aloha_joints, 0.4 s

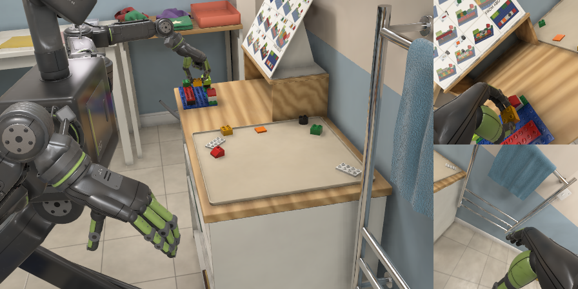R joints 117 114 -68 129 -79 97 -164, 240 -440 243, 0 0 -100, 100 0 0, 96, tips 15 -12 123, 21 106 124, 4 106 125, -13 107 122, -28 104 102. L joints 81 115 -84 90 109 -54 -25, 287 648 95, -1 0 -100, -100 -8 1, 25, tips 15 -26 124, 23 -67 125, 5 -66 125, -10 -42 56, -22 -42 51. Torso joints 301. Base. Camera 391 -976 679, -3 88 -47, 100 0 -6
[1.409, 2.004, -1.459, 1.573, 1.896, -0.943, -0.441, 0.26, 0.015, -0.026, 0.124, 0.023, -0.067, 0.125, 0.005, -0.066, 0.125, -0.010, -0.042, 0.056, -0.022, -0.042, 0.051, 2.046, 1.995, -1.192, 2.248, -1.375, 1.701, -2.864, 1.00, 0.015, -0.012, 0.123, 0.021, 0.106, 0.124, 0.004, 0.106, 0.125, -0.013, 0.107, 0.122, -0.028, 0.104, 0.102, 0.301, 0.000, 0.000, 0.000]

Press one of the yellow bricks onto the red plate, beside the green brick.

[1.495, 1.990, -1.558, 1.312, 1.990, -0.990, -0.663, 0.10, 0.018, -0.066, 0.106, 0.021, -0.045, 0.117, 0.005, -0.046, 0.116, -0.010, -0.043, 0.056, -0.022, -0.042, 0.051, 2.046, 1.993, -1.191, 2.246, -1.375, 1.703, -2.863, 1.00, 0.015, -0.012, 0.123, 0.021, 0.106, 0.124, 0.004, 0.106, 0.125, -0.013, 0.107, 0.122, -0.028, 0.104, 0.102, 0.301, 0.000, 0.000, 0.000]
